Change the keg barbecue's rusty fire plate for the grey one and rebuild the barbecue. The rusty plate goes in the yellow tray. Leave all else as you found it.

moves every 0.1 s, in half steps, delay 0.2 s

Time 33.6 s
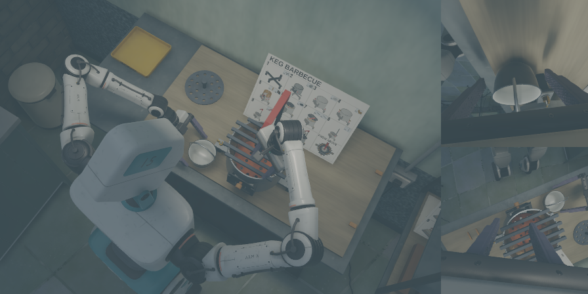C567 R542830373481598500455491589053e559771299 L489906416549582471551500586128e389818450

R504524501498534514500
R504524501497534516500
R505524504497532516500
R505524507497532516500
R503524508497534516500
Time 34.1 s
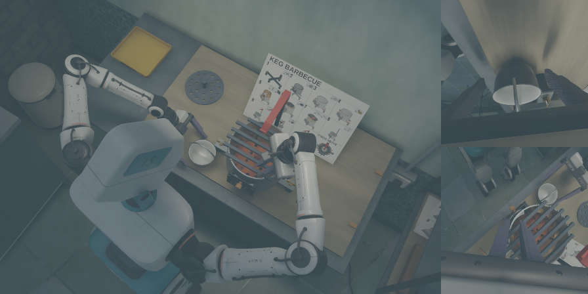C567 R543836372469595506483489598021e563777294 L489906416549582471551500586128e389818450

R505524510497534516500e516532485
R504524511500532516500
R505524512500532516500
R504524514497532516500
R503522515497534516500
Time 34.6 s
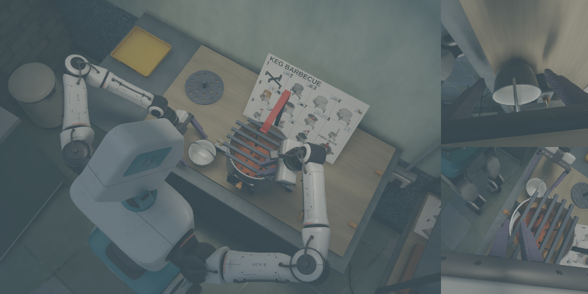C567 R544843375457589516519491598021e566784290 L489906416549582471551500586128e389818450

R501524517498532514500e510530485
R499530517498530514500
R494534519498524512500
R489532517499514507500
R488524511500506503500
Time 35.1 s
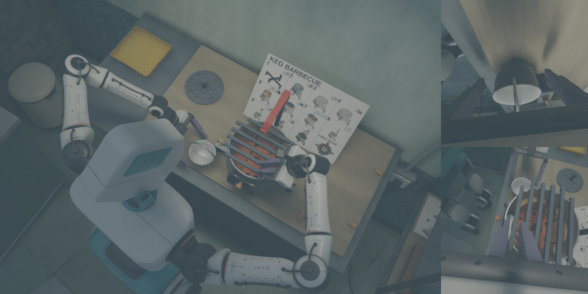C567 R544849379452583526545498589021e569791287 L489906416549582471551500586128e389818450

R492514503
hold
R500500500
hold
R499500502
R495506503
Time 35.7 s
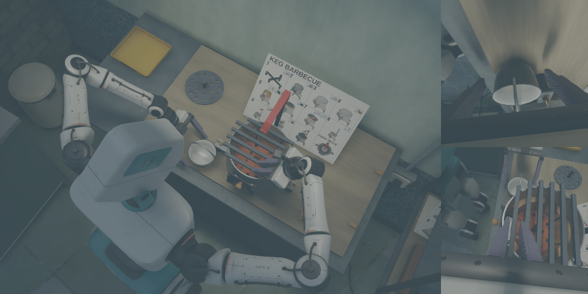C567 R542855382451582529551500586021e570793287 L489906416549582471551500586128e389818450

R490514505
R484524510
R480532512
R481528510
R488520508501500498500
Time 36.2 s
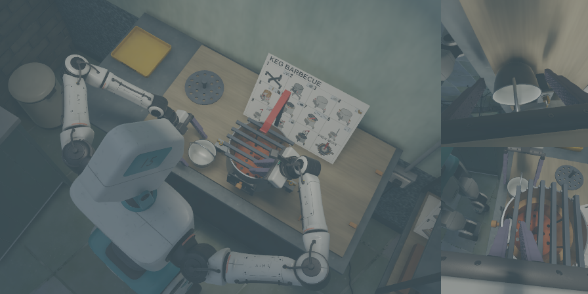C567 R539858383451582529551500586021e570793289 L489906416549582471551500586128e389818450

hold
hold
R500500500
R500500500500500500479
hold
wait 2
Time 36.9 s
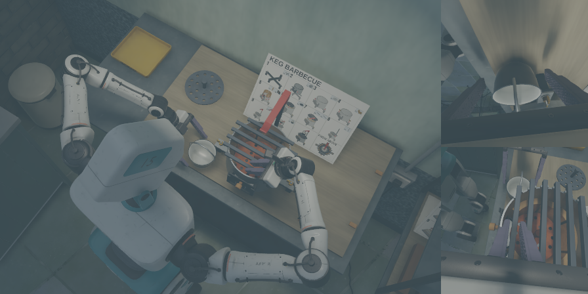C567 R537862385451582530551499586021e570794290 L489906416549582471551500586128e389818450

hold
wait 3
R500488500 L493490505
R503474500e498496499 L485476508e478484495
R522458495500504500500e495488488 L474454515
R549454486500508500500e494488476 L466438521
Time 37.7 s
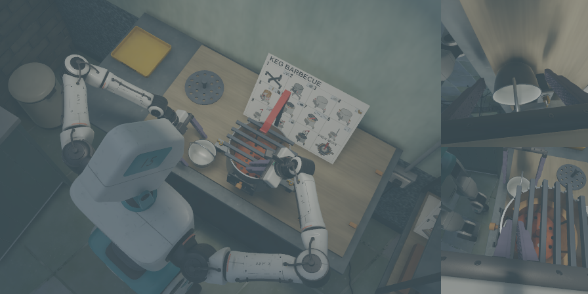C567 R537862384451582529551500586012e570794290 L488905417549582471551500586128e388818450

R575462480502512501500e496500468 L469424521
R593474474500516500500e497508466 L484416513499500502460
R603480472500518500500 L515416495499500502460
R604482473500518500500e503522479 L548418478500502500460
R604492476500518500500 L570424467500502500460
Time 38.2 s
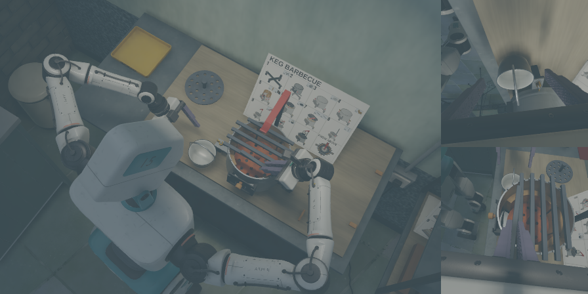C567 R552852381454582534559500581012e569793284 L481888421550582471550500586128e376811446

R606504477500518500500 L577428465500500500460
R603512480500518500500 L579432462500498500460e584452506
R602524482498520499500 L581434461500500500460e587450500
R594542488498520499500 L582440459498500499460e589460494
R585560496501520498500 L586446458e588464489
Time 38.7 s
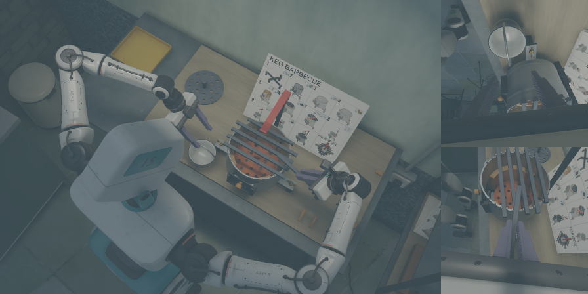C567 R578850375459582541570500571012e570798282 L497869414549582471551500586072e393800449

R562580508501516498500 L589452457e594470483
R537594515500514497500 L590460456501500498500e593472477
R515602523498510499500 L584478456e589482473
R504602527500508500500 L576492460e577492474
R501604527500508500500 L553508474e554502483
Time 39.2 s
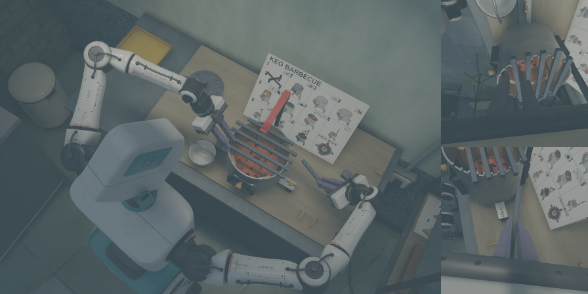C567 R600869374467582547582500558012e573804287 L522853402549582471551500586021e419790445

R499602528501508498500 L527518486e528506492
R498602527501508498500 L510514495e510506498
R496598526501508498500 Le500500500
R497584519500506500500
R501568511500504500500
